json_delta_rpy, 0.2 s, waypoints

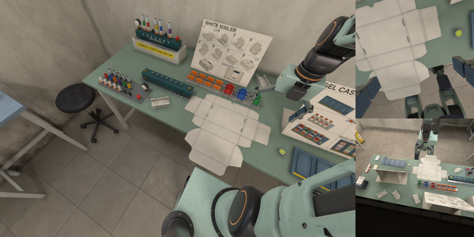R 406 3 257, 0 0 -100, 0 -100 0, 138. Base. Camera -21 168 702, 45 25 -86, 48 -88 0

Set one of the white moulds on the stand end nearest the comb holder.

{"arm": {"position": {"x": -0.9, "y": 24.6, "z": -7.5}, "rotation": {"roll": 0.0, "pitch": 0.0, "yaw": -1.7}, "grip": 0.71}}
